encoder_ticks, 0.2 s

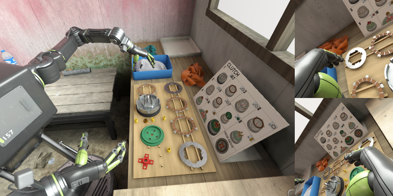R joints 34 23 -24 123 65 -62 87, 430 28 1077, -19 97 -11, 96 16 -24, 96, tips 15 -12 123, 21 106 124, 4 106 125, -13 107 122, -28 104 102. L joints 81 107 -71 116 70 -67 45, 367 540 1015, 7 2 -100, -86 -50 -7, 96, tips 15 12 123, 21 -106 124, 4 -106 125, -13 -107 122, -28 -104 102. Torso joints 383. Base. Camera 648 -151 1477, -26 68 -69, 95 32 -4
2432,2309,1774,3447,2789,1345,3035,96,15,-12,123,21,106,124,4,106,125,-13,107,122,-28,104,102,2975,3265,1237,3373,2844,1287,2557,96,15,12,123,21,-106,124,4,-106,125,-13,-107,122,-28,-104,102,383,0,0,2048

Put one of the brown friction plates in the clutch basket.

2432,2309,1774,3447,2789,1345,3035,96,15,-12,123,21,106,124,4,106,125,-13,107,122,-28,104,102,2999,3280,1189,3361,2851,1294,2524,96,15,12,123,21,-106,124,4,-106,125,-13,-107,122,-28,-104,102,383,0,0,2048
